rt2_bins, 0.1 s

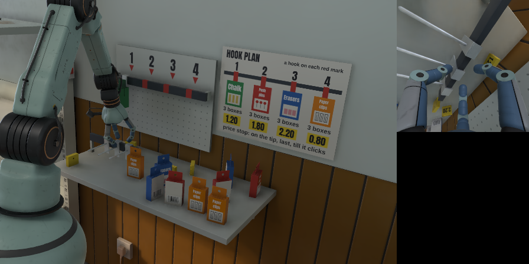R 454 155 87, 25 -1 -97, 97 -1 25, 47, tips 0 -31 147, 28 16 146, -27 16 146. Base. Camera -575 -799 626, 81 48 -34, 53 -85 6

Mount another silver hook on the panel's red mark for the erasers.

0 128 128 128 128 128 128 185 128 128 128 128 128 128 128 128 128 128 128 128
